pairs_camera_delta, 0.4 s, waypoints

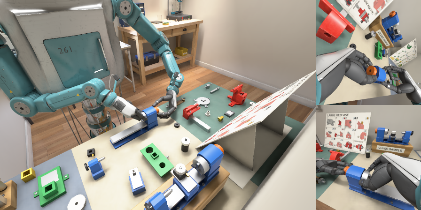R -67 46 644, 54 37 75, 59 47 -66, 19, tips 19 23 124, 14 69 125, 6 45 63. L -2 22 686, -82 36 -44, -48 -86 19, 32, tips 16 -23 124, 24 -70 125, 6 -70 125. Base. Camera 503, -3 -80 -61

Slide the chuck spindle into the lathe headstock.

R: position x=+0 y=+3 z=+2 rotation rx=+0.2 ry=+0.3 rz=+0.8 grip=-15 thumb thumb_x=+6 thumb_y=+31 thumb_z=-11 index index_x=+5 index_y=-29 index_z=-10 middle middle_x=+0 middle_y=+0 middle_z=+0 | L: position x=+1 y=+0 z=+0 rotation rx=+40.1 ry=-18.5 rz=+21.8 grip=+4 thumb thumb_x=-1 thumb_y=+2 thumb_z=+0 index index_x=+0 index_y=-2 index_z=+0 middle middle_x=+0 middle_y=-2 middle_z=+0
